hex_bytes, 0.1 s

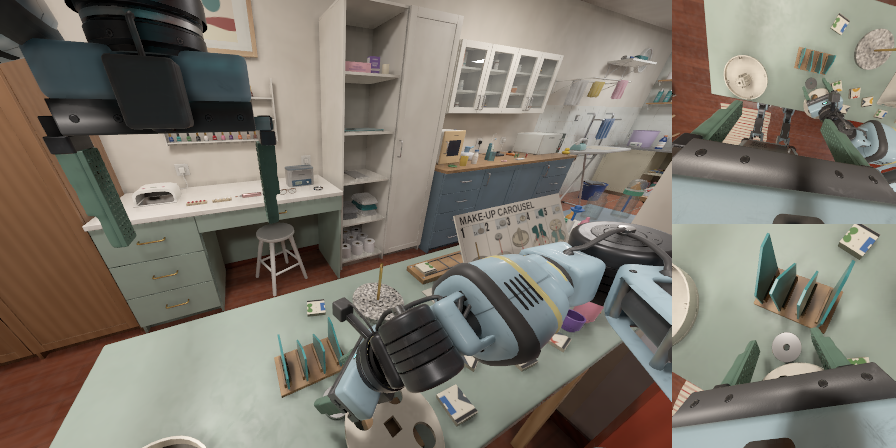R 0 413 226, -45 85 28, 51 -1 86, 72. L -121 85 185, 0 100 0, 93 0 37, 110. Base. Camera 475, 0 44 90, 100 0 0

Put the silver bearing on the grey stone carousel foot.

800800800800800800587800800800800800800000800800800
